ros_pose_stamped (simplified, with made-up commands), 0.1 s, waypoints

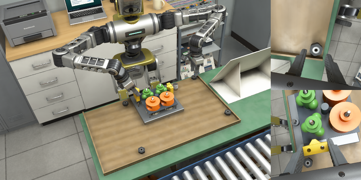R 429 -97 138, -5 44 -90, 99 11 0, 47. L 311 289 64, 0 0 -100, -100 -3 0, 40. Base. Camera 1457 -288 1065, -74 14 -66, 26 96 -9
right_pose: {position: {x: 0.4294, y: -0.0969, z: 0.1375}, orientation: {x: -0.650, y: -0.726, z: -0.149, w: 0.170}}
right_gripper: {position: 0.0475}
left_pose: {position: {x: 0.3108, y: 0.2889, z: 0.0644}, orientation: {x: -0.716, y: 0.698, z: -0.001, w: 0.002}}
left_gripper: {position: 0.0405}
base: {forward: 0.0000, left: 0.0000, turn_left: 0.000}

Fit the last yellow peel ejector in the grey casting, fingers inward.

right_pose: {position: {x: 0.4295, y: -0.0970, z: 0.1108}, orientation: {x: -0.654, y: -0.723, z: -0.148, w: 0.169}}
right_gripper: {position: 0.0362}
left_pose: {position: {x: 0.3108, y: 0.2887, z: 0.0361}, orientation: {x: -0.719, y: 0.695, z: 0.001, w: -0.001}}
base: {forward: -0.0003, left: 0.0000, turn_left: 0.000}
